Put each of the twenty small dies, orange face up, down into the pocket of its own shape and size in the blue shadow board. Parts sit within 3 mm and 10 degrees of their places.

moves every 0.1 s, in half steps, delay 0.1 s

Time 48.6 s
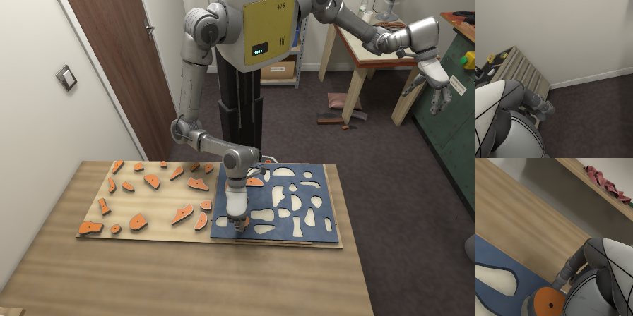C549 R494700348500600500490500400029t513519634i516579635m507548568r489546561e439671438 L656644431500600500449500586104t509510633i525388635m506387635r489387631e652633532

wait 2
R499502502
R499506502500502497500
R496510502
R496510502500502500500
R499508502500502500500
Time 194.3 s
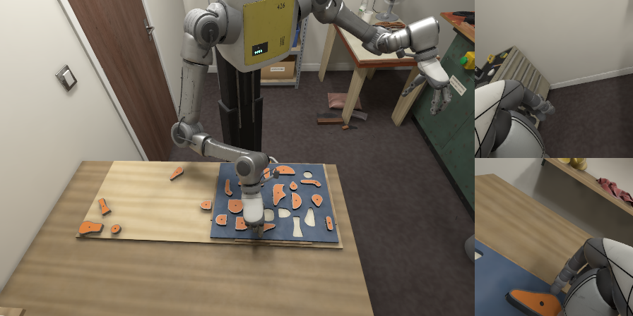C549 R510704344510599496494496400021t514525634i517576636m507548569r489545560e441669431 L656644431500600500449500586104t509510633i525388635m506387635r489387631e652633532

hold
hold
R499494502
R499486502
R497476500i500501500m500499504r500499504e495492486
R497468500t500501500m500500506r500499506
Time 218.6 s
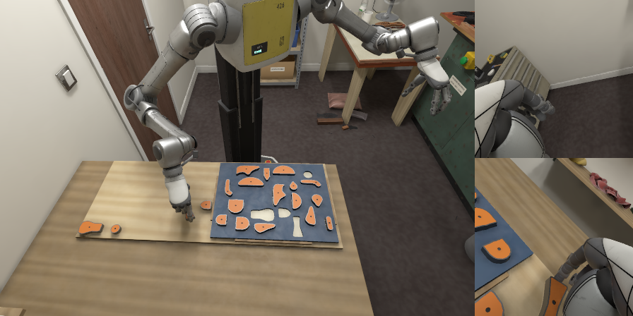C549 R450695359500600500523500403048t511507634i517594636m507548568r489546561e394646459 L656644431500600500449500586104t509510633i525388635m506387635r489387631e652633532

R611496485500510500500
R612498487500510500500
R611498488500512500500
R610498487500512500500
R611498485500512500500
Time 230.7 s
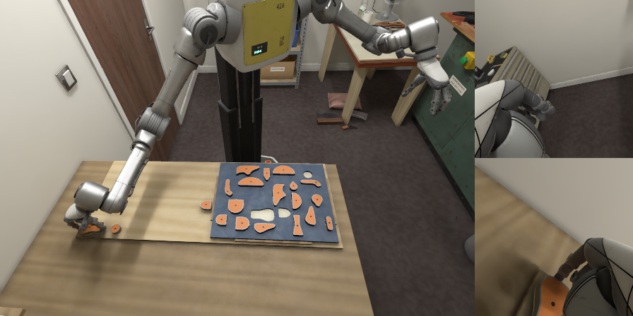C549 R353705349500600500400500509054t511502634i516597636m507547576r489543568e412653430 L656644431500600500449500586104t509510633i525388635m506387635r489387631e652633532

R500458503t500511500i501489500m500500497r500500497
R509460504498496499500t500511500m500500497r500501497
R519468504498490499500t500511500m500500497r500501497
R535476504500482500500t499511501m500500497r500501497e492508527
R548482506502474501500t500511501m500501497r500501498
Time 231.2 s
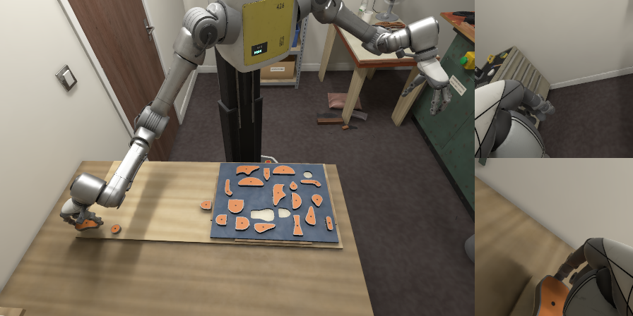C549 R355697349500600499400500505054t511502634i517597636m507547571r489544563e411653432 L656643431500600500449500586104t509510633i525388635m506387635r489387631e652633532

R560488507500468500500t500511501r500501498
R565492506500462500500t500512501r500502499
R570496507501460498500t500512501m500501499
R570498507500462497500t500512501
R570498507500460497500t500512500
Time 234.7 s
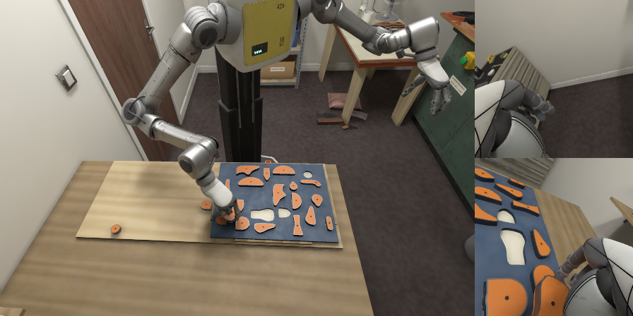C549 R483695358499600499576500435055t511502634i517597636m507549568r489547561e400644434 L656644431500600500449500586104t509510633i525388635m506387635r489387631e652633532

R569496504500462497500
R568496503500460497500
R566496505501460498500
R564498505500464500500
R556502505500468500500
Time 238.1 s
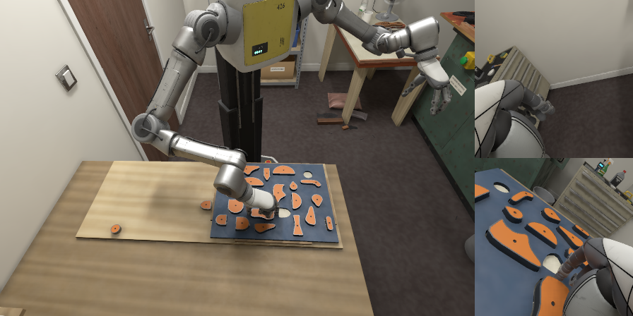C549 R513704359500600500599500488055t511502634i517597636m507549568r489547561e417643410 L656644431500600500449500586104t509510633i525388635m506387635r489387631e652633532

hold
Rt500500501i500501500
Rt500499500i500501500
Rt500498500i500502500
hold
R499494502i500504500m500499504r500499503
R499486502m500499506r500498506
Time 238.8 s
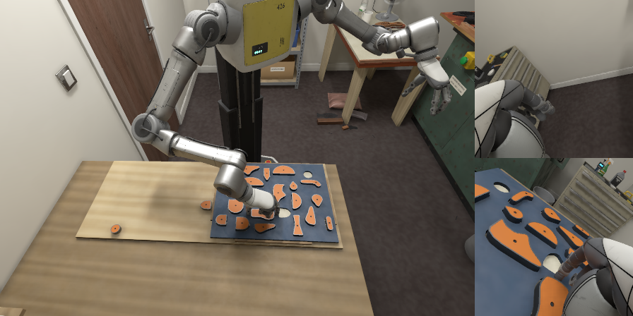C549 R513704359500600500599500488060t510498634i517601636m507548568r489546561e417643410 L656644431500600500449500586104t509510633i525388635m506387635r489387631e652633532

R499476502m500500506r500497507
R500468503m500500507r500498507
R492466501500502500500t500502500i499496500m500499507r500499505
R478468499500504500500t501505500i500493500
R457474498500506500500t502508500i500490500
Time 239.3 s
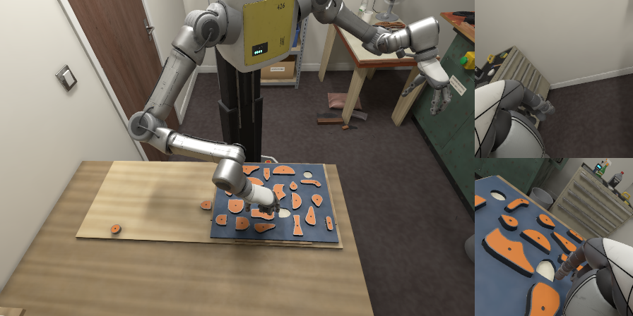C549 R512697359500600499599500487059t510499634i516602635m507547578r489543570e415641409 L656644431500600500449500586104t509510633i525388635m506387635r489387631e652633532

R434480498500508500500t502510500i500489500r500500501
R414486495500512500500t502510500i500489500e444468531
R400490493500514500500t502510500i500489500e440464537
R392496491500516500500t502509500i500495500e438458539
R389498492502516501500t502509500i500495500e440454540
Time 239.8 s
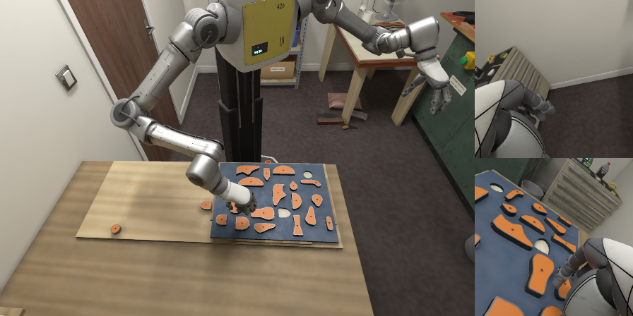C549 R491693357500600499597500477036t512514634i516585636m507547580r489543571e402632416 L656644431500600500449500586104t509510633i525388635m506387635r489387631e652633533

R389498492502516501500t499500500
R390500490500516500500t500503499i501492499m500500498r500500498
R389500492500516500500t500498500i500498500m500501500r500501500
R390498493500516500500t501503500r500500501
R390498493500516503500i500499500m500500501r500500501
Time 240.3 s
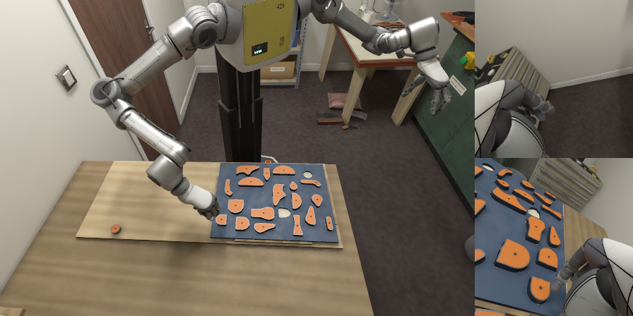C549 R462693355501600500593499463028t513518634i517579635m507547579r489544571e387619428 L656644431500600500449500586104t509510633i525388635m506387635r489387631e652633532

R390500493500516503500t500507499i500493499m500500499r500500498
R390500493500516500500t500501500i500501500m500500501r500500499
R390498493500516500500
R389498492500516503500r500500501
R390498493500514503500r500500501
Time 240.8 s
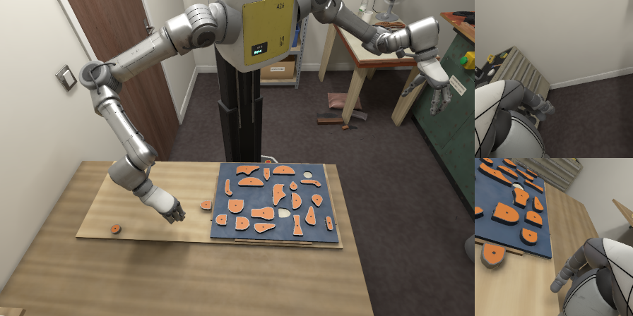C549 R432693352501600500586499450026t514521634i517580635m507547580r489544571e379609437 L656644431500600500449500586104t509510633i525388635m506387635r489387631e652633532

R390498493502516501500
R392498491500516500500
R390500493499516502500
R390498493500516503500
R396498492502516501500
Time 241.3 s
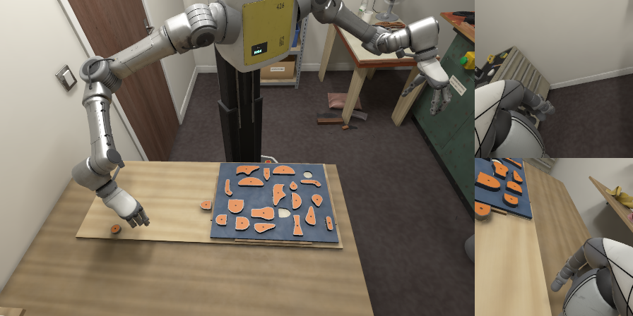C549 R399693350500600500577499436027t514520634i517581635m507547581r489544571e377609444 L656643431500600500449500586104t509510633i525388635m506387635r489387631e652633532

R405500494502514501500
R421504496500512503500
R438506496499508502500
R457508498499506502500
R473510500
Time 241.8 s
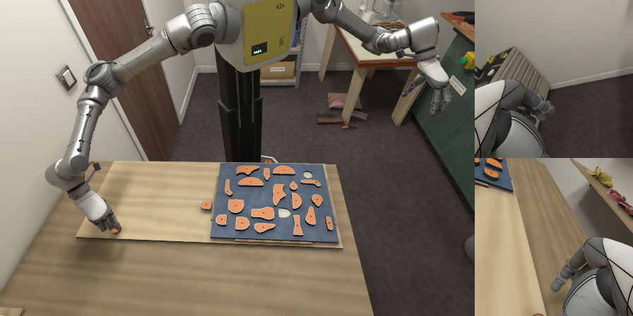C549 R380694348501600500571499430027t514520634i517581635m507547581r489544571e378612443 L656643431500600500449500586104t509510633i525388635m506387635r489387631e652633532

R486508502500502503500
hold
hold
hold
hold
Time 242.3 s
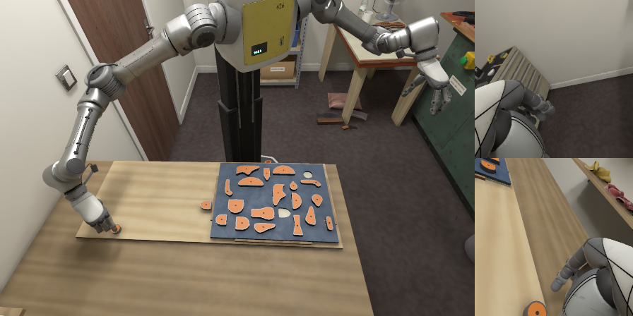C549 R378696348500600500570500429027t514520634i517581635m507547581r489544571e379614442 L656644431500600500449500586104t509510633i525388635m506387635r489387631e652633532

hold
hold
R502496501
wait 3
R502514504500502500500
R502532504500504500500
R502538501e513522490
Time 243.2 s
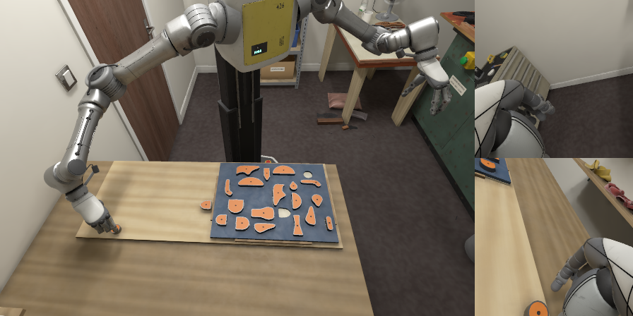C549 R378698348500600500569500428027t514520634i517581635m507547581r489544571e379615442 L656643431500600500449500586104t509510633i525388635m506387635r489387631e652633532

R502534501498502499500e511520488
R500526503
R500514503
R502504504
hold
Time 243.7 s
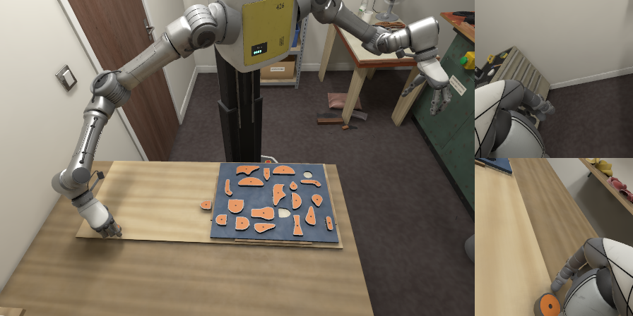C549 R378706347501600500569500427027t514520634i517581635m507547581r489544571e382620440 L656643431500600500449500586104t509510633i525388635m506387635r489387631e652633532

hold
Rt500502500i499499500
Rt501506500i500495500
Rt502509500i500492500
Rt500501500i500495500
Rt500505499i500495499m500500498r500500499
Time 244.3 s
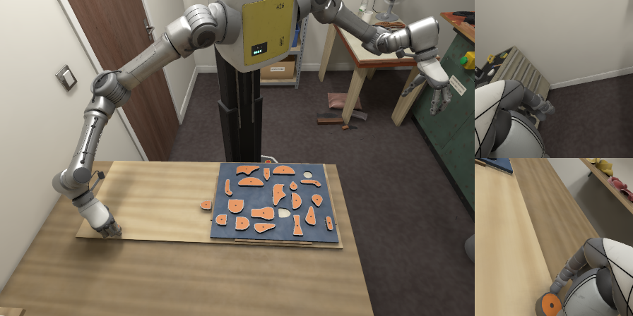C549 R378706348500600500569500427018t515527634i517575636m507547581r489544571e382620440 L656644431500600500449500586104t509510633i525388635m506387635r489387631e652633532

Rt501508498i501492498m500500496r500500497
Rt501509498
R500490503t501507499m500500497r500500497
R500482503t500506499m500500497r500500497
R500468503t500506499m500500497r500500497
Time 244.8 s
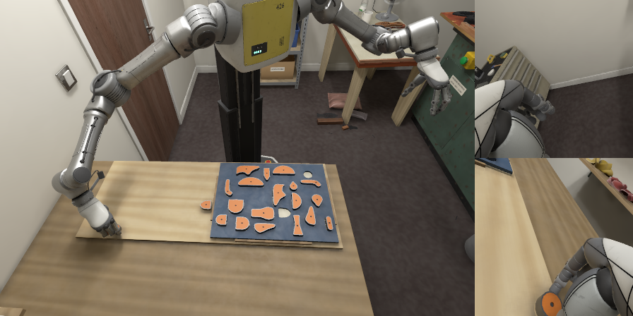C549 R378705348500600500568500427016t515528634i517574635m507547576r489544568e382620440 L656644431500600500449500586104t509510633i525388635m506387635r489387631e652633532

R503458502t500507499m500500497r500500497
R514460505t500507499m500500497r500501497
R529470512
R550476517t500507499i500493499m500500497r500501497
R570482523500500500500
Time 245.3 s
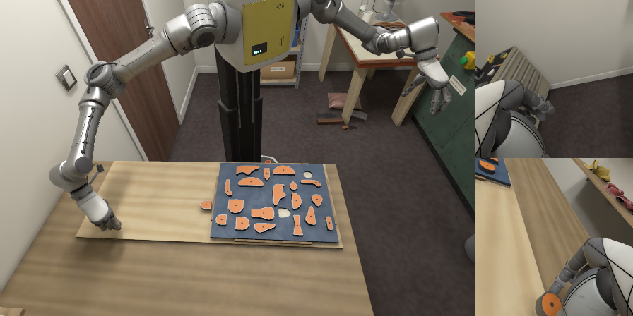C549 R382697349500600500568500427016t515528634i517574635m507548572r489545563e378613444 L656644431500600500449500586104t509510633i525388635m506387635r489387631e652633532

R588488529t500507499m500500497r500501498e483460522
R599492534e485458516
R605496536e490468510
R606498535
R606498535t500507498m500501500r500501499
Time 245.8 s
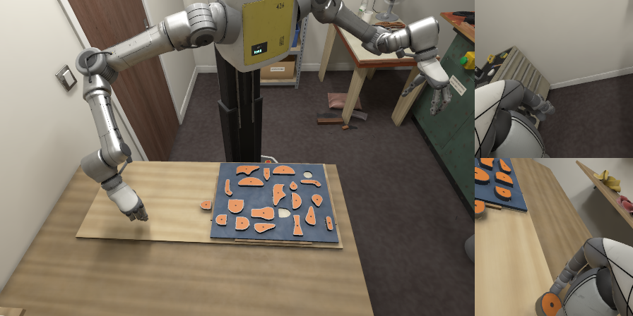C549 R410695357499600500568501427016t515528634i516573635m507548569r489546561e374603449 L656644431500600500449500586104t509510633i525388635m506387635r489387631e652633532

R606498535t500507498
R606498535t500507498e509558524
R605498536t500507498e517578528
R604496535t500507498
R605498533t500507498
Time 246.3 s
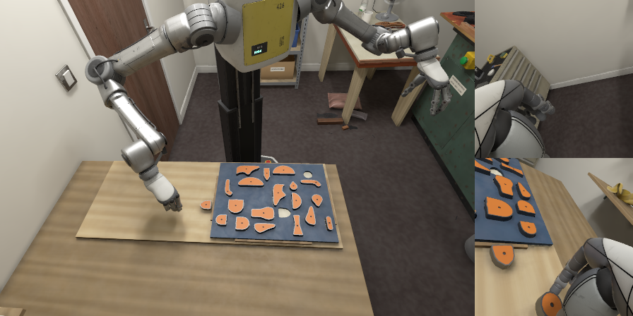C549 R436695365499600500568500427017t515528634i516574635m507548569r489547560e376613453 L656643431500600500449500586104t509510633i525388635m506387635r489387631e652633532

R604498531t500507499
R603498532500500497500t499506499
R605498533t499506499
R604498535t499507498
R604498535t499507498
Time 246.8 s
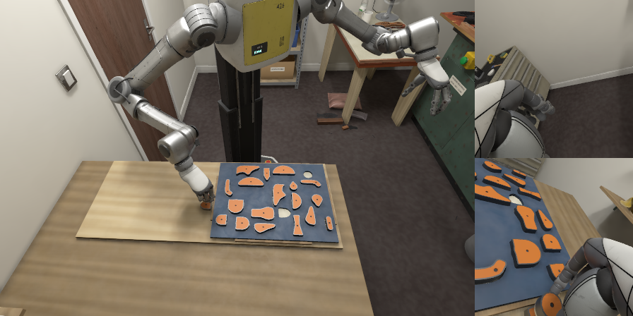C549 R467695374500600500568500427017t515528634i516573635m507548569r489547560e388637455 L656644431500600500449500586104t509510633i525388635m506387635r489387631e652633532

R605498533500500500500t499507498
R603498532t499507499i502493498
R605498533t499507499
R604500535t499507499
R604498535t499507499
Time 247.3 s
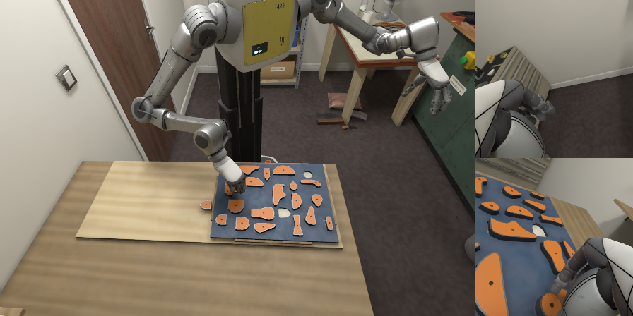C549 R492695381500600500568500427017t515528634i517573635m507548569r489547560e402653451 L656644431500600500449500586104t509510633i525388635m506387635r489387631e652633532

R602498534t499507499
R603498532t499508499
R603498532t499508498i500494499
R603498532t499508498
R602498534t499508498
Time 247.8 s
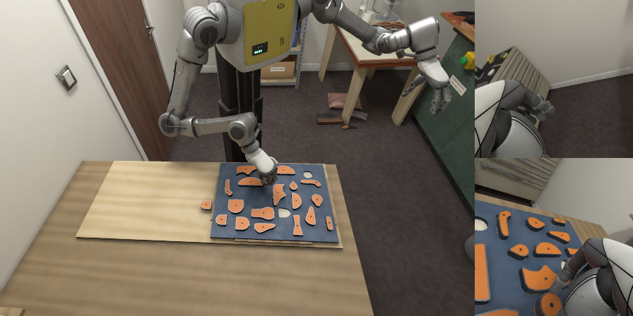C549 R520695390500600500568500427017t515528634i517573635m507548569r489547560e426668447 L656644431500600500449500586104t509510633i525388635m506387635r489387631e652633532

R602498534t499507498i501493498
R603498532t499506498
R602498531t499506499
R594502531500502500500t499507499i501493499
R584504528t499508499
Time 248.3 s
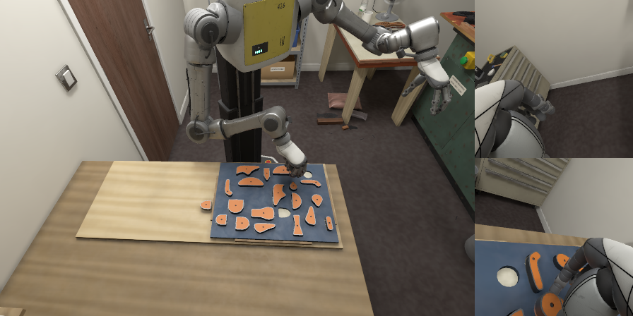C549 R548695398500600500568500427017t515527634i517573635m507548569r489547560e452676445 L657644431500600500449500586104t509510633i525388635m506387635r489387631e652633532

R565508523t499508498e552500484
R547514517t499507498e526494469
R528518509t499507498e512494477
R515516504t499507498
R505510504t499507499
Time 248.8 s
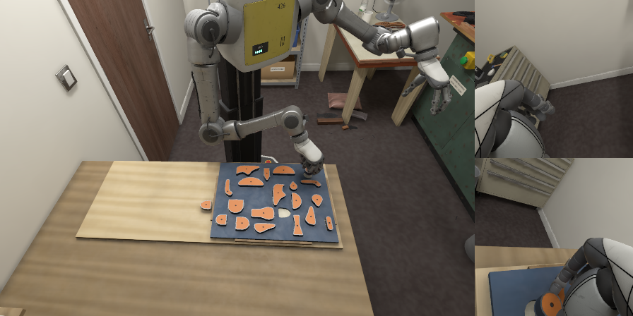C549 R563699402499600500567500426017t515528634i517573635m507548569r489547560e465676442 L656644431500600500449500586104t509510633i525388635m506387635r489387631e652633532

Rt499507499
Rt499507499
Rt499507498
Rt499507498
Rt499507498
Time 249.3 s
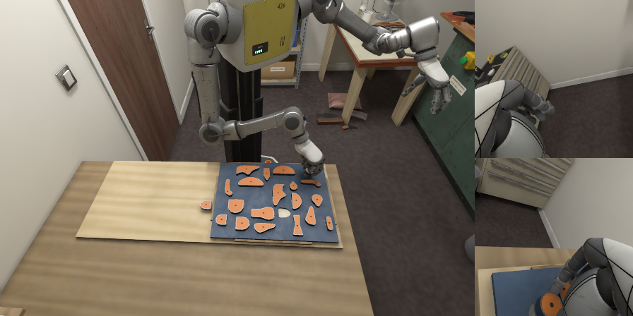C549 R564700403500600500567500426017t515528634i517573635m507548569r489547560e465676442 L657644431500600500449500586104t509510633i525388635m506387635r489387631e652633532

R496498499t499507499
R494500498t499507499
Rt499507499
Rt499508498
Rt500508498
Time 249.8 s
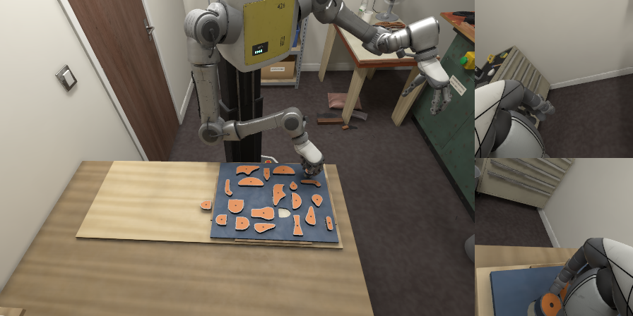C549 R563700402500600500567500426017t515528634i517573635m507548569r489547560e465676442 L657644431500600500449500586104t509510633i525388635m506387635r489387631e652633532

Rt500508498
R498500503t499507498
R496504505496500502500t499507499
R496508505493500502500t500507499
R498508503t500507499
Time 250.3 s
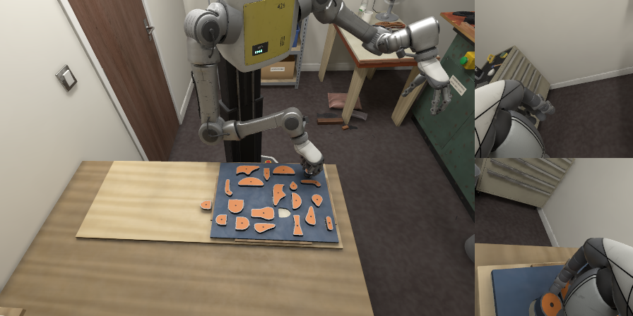C549 R563701403499600498567499426017t515528634i517573635m507548569r489547560e465676442 L657644431500600500449500586104t509510633i525388635m506387635r489387631e652633532

R496510502t500507498
R497510500t500507498
R497510500t500507498
Rt500507499
Rt500507499
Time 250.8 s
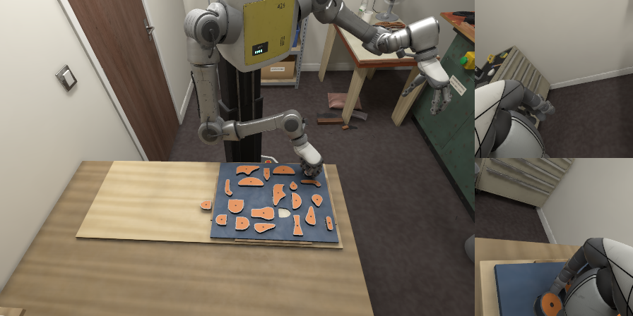C549 R563704403499600497567499426017t515528634i517573635m507548569r489547560e464676443 L657644431500600500449500586104t509510633i525388635m506387635r489387631e652633532

Rt500507499
Rt500507498
R497500500t500506499i500495499
Rt500502500i500498500
Rt500499500i500501500
hold
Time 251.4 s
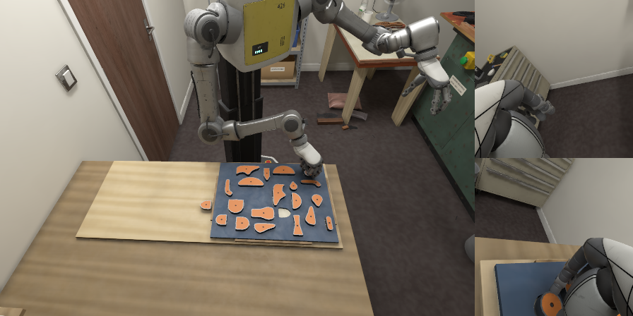C549 R563704403499600497567499426017t515528634i517574635m507548569r489547560e464676444 L657644431500600500449500586104t509510633i525388635m506387635r489387631e652633532

Rt500498500
Ri500501500
Rt499496500i500503500
Rt499495500i500503500
Rt499495500
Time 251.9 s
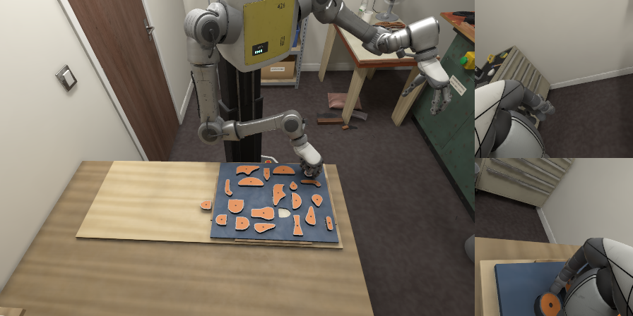C549 R563704403499600497567499426020t515526634i517576635m507548569r489547560e464676444 L657644431500600500449500586104t509510633i525388635m506387635r489387631e652633532

hold
R497498500
R497492500
R497482500
R497472500t500501500m500499505r500498504
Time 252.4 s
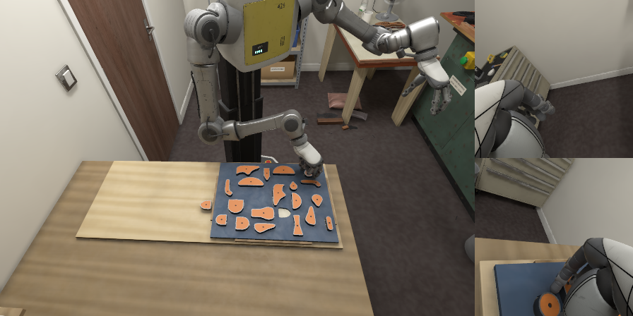C549 R563702403499600497567499426025t514522634i517578635m507548569r489547560e464676443 L657644431500600500449500586104t509510633i525388635m506387635r489387631e652633532

R497466500t500499500i500502500m500498508r500497507
R487466498500502500500t500498500i500504500m500498508r500498508
R473470492500506500500m499500506r500499506
R449476485500510500500m499501504r500500504
R430482477500514500500
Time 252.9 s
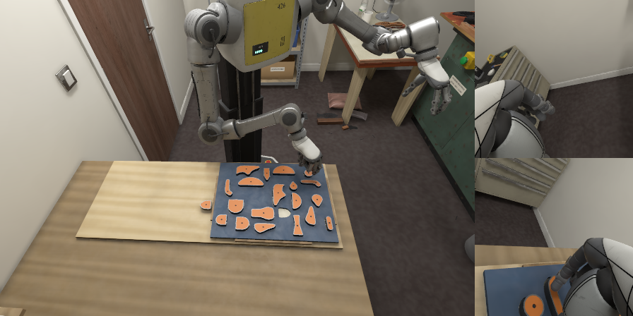C549 R559695402499600497565498424028t514520634i517582635m507547578r489544569e464676443 L657644431500600500449500586104t509510633i525388635m506387635r489387631e652633532

R412490474502518501500r500500502e444496505
R403494470502520501500
R397496468500522500500
R395498467500522500500
R395500467500522500500
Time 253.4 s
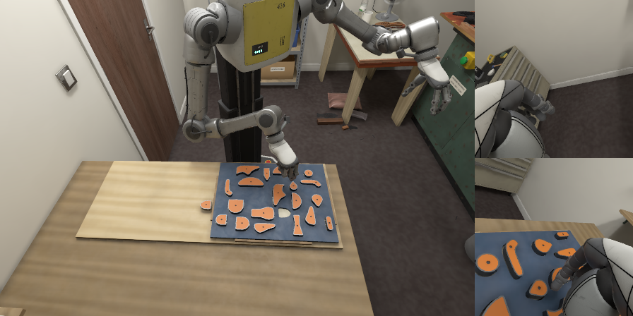C549 R535693394499600498551499414029t514520634i517582635m506547580r489544571e448675446 L656644431500600500449500586104t509510633i525388635m506387635r489387631e652633532

R397500468500522500500m500500501e434486518
R397500468502522501500e435482517
R397500468502522501500e438480519
R397500468500522500500e440480523
R397498468499522502500e445480524
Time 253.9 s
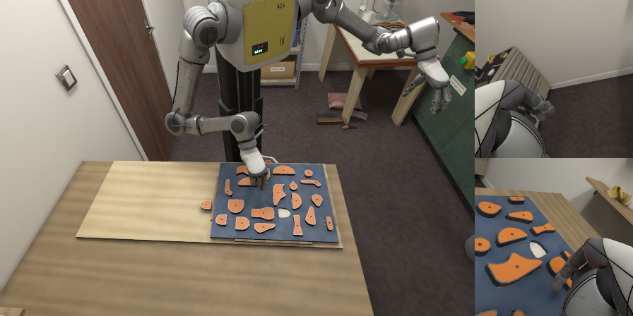C549 R508693385499600500533500405029t514520634i517582635m506547580r489544571e430671453 L656644431500600500449500586104t509510633i525388635m506387635r489387631e652633532

R397498468500522500500e448478523
R397500468500522500500e450476523
R397500468500522500500e454476521
R398500469499522502500e458476519
R404500471499520502500e464478518
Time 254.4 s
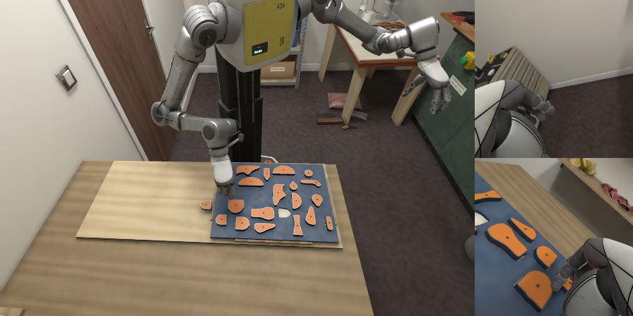C549 R480693376500600500513500401029t514520634i517582635m506547580r489544571e415665460 L656644431500600500449500586104t509510633i525388635m506387635r489387631e652633532

R415502474500518500500e471480516
R431506479500516500500e479486512
R446508485499512502500
R464510491499508502500
R481510496
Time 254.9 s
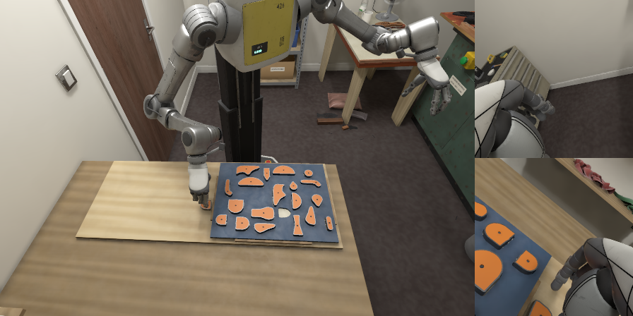C549 R461695370500600501498501400029t514520634i517582635m506547580r489544571e407659464 L656644431500600500449500586104t509510633i525388635m506387635r489387631e652633532

R491508498
hold
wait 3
R500498503
R502498504
hold
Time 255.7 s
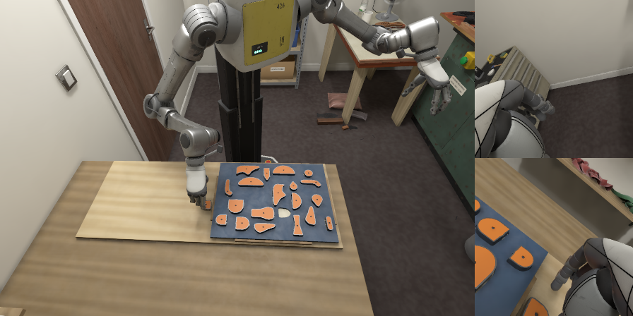C549 R460696370500600500498500400029t514520634i517582635m506547580r489544571e407659465 L656644431500600500449500586104t509510633i525388635m506387635r489387631e652633532

hold
hold
R499516502498502499500
R499534502
R498540503
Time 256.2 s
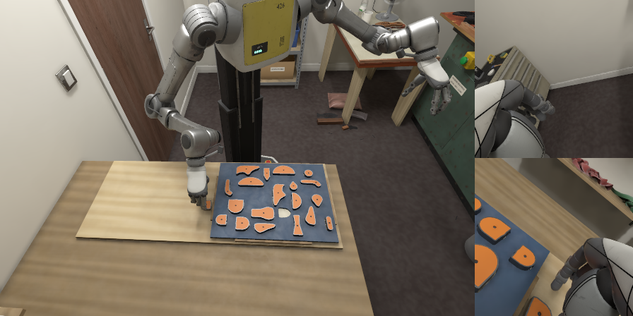C549 R460700370500600500497500400029t514520634i517582635m506547580r489544571e409661466 L656644431500600500449500586104t509510633i525388635m506387635r489387631e652633532

R498536503
R499526502
R499516502
R499508502
R499502502
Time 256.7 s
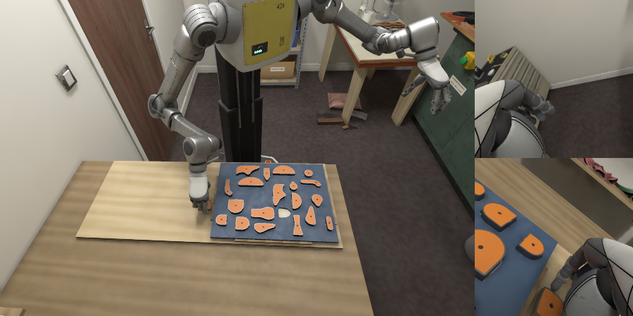C549 R460706370500600500497500400029t514520634i517582635m506547580r489544571e411662468 L656644431500600500449500586104t509510633i525388635m506387635r489387631e652633532

hold
Rt500501500i499499500
Rt501505500i500495500
Rt501508500i499492500
Rt501506500i500492500
Ri500495499m500500499r500500499
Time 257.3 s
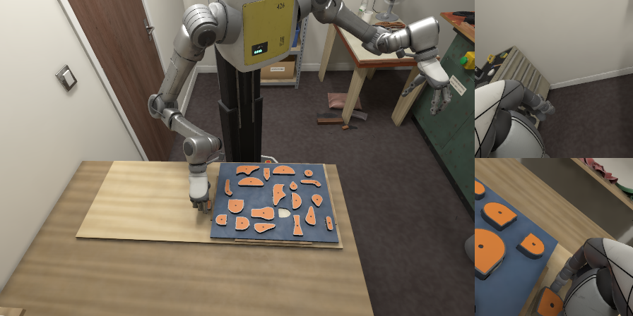C549 R460706370500600500497500400020t514526634i516576636m506547580r489544571e411662468 L656644431500600500449500586104t509510633i525388635m506387635r489387631e652633532

Rt500507499i501492498m500500496r500500497
R499498502t500508498i501492498
R499492502t501509498m500500497r500500497
R499484502t501509498i501492499m500500497r500500497
R499470502t501508499m500500497r500500497
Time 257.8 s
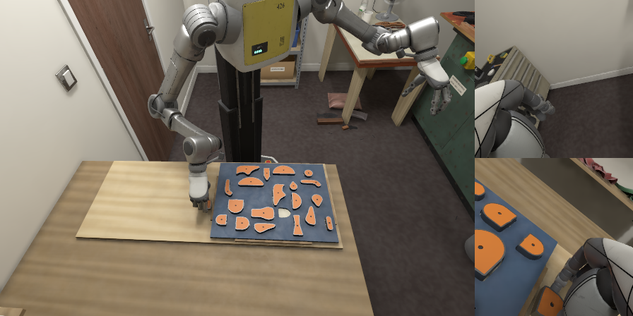C549 R460705370500600500497500400018t515527634i517575635m506547576r489544568e411662468 L656644431500600500449500586104t509510633i525388635m506387635r489387631e652633532

R499460502t500508499m500500497r500500497
R502462501500494500500t500508498m500500497r500501497
R507470500500488500500
R514478498500482500500t500508498m500500497r500501497e476480475
R520484497500474500500
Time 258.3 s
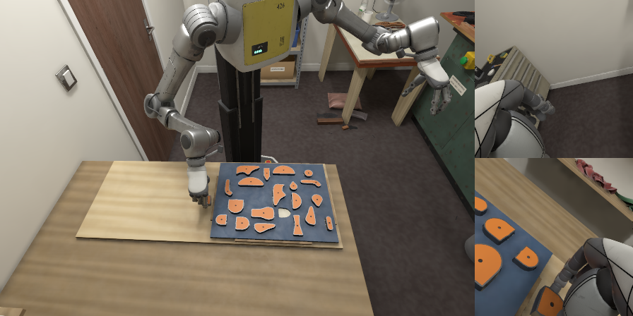C549 R461697370500600500503500400018t515527634i517575636m507547572r489545564e408660466 L656644431500600500449500586104t509510633i525388635m506387635r489387631e652633532

R526490499500468500500t500508499m500500497r500501498
R528492499500464500500
R530496497501462498500t501508499m500501498r500501499
R530498497501462498500
R531498498501460498500
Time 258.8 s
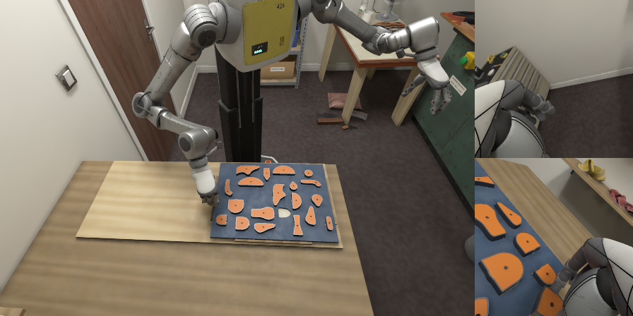C549 R469695369500600500534500406019t515526634i517575636m507548568r489546561e400653458 L656644431500600500449500586104t509510633i525388635m506387635r489387631e652633532

R532496497498460499500
R531498496500462497500
R530498497500462497500
R531496498501462498500
R531498498500462500500
